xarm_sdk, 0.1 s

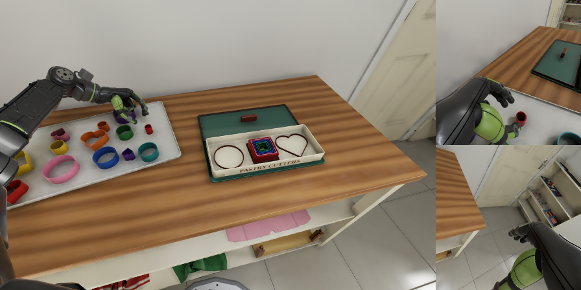R 329 -483 271, 1 0 -100, 87 -49 1, 96, tips 15 -12 123, 21 106 124, 4 106 125, -13 107 122, -28 104 102. L 574 370 68, -17 -55 -82, -96 28 1, 35, tips 15 -22 124, 24 -72 126, 7 -72 125, -10 -40 66, -21 -39 60. Base. Head 10 48. Camera 98 14 516, 66 11 -75, 17 -98 0
right.set_servo_cartesian([329.2, -482.6, 270.7, 179.6, -0.2, 60.9])
right.set_gripper_position(850)
right.move_thumb(14.9, -12.0, 123.1)
right.move_index(21.1, 105.7, 124.2)
right.move_middle(4.0, 106.3, 125.3)
right.move_ring(-12.5, 106.7, 121.6)
right.move_little(-28.1, 104.4, 102.2)
left.set_servo_cartesian([573.9, 370.0, 68.4, 179.6, -35.0, -106.3])
left.set_gripper_position(312)
left.move_thumb(15.2, -21.6, 124.0)
left.move_index(24.0, -71.7, 125.6)
left.move_middle(6.6, -72.0, 125.3)
left.move_ring(-9.6, -39.8, 66.0)
left.move_little(-20.9, -38.7, 59.8)
base.move(0.0, 0.0, 0.0)
head.move(9.9, 48.3)

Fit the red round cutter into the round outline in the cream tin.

left.set_servo_cartesian([573.0, 366.4, 74.3, 179.9, -26.5, -106.5])
left.set_gripper_position(313)
left.move_thumb(15.3, -21.0, 124.0)
left.move_index(24.0, -71.6, 125.7)
left.move_middle(6.7, -72.8, 125.1)
left.move_ring(-9.7, -39.7, 65.8)
left.move_little(-20.7, -38.6, 59.8)
